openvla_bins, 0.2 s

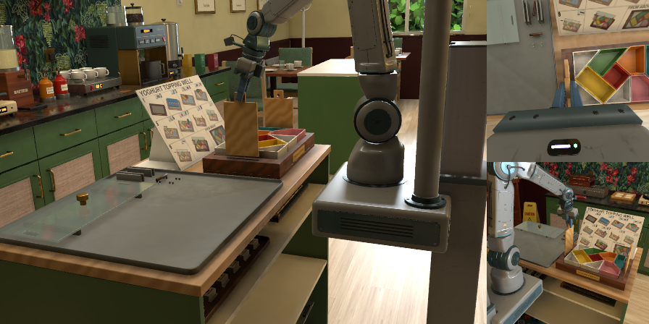R -8 -200 1554, -27 88 39, 37 -27 89, 8. Base. Camera 493, -4 -96 -28

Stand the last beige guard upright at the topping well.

128 132 129 128 128 128 0 128 128 128
